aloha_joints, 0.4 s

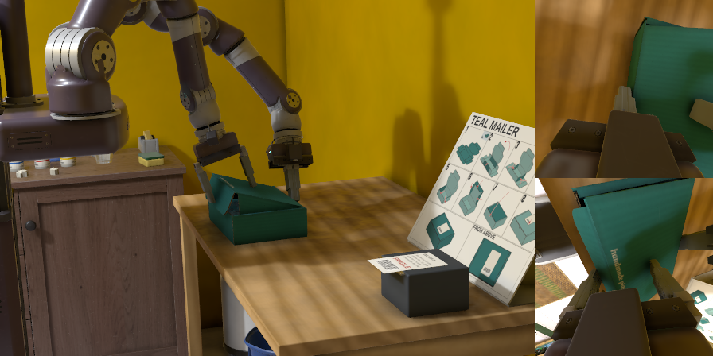R joints -44 39 32 95 -69 17 20, 379 32 875, 27 -12 -96, 96 5 27, 90. L joints -7 56 42 43 37 44 -109, 527 41 842, -5 -41 -91, -100 -2 6, 0. Torso joints 783. Base. Camera -12 -1885 1322, 24 95 -21, 97 -25 -4
[-0.119, 0.981, 0.735, 0.757, 0.638, 0.774, -1.909, 0.00, -0.767, 0.687, 0.565, 1.665, -1.209, 0.301, 0.341, 0.95, 0.783, 0.000, 0.000, 0.000]

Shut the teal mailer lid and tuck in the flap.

[-0.119, 0.984, 0.732, 0.755, 0.637, 0.776, -1.907, 0.00, -0.763, 0.731, 0.639, 1.574, -1.275, 0.287, 0.409, 0.95, 0.783, 0.000, 0.000, 0.000]
